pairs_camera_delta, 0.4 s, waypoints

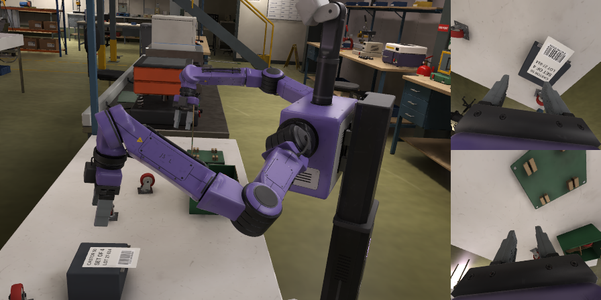R -178 -99 1676, -17 99 0, 95 16 -26, 40. L -281 136 915, -27 88 39, 32 46 -83, 68. Base. Camera 626, 7 -94 -33

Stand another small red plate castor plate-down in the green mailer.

R: position x=+0 y=+0 z=+0 | L: position x=-119 y=+108 z=-94 rotation rx=-10.6 ry=-10.4 rz=+3.2 grip=+1 | base forward=+0 left=+0 turn_left=+0.0
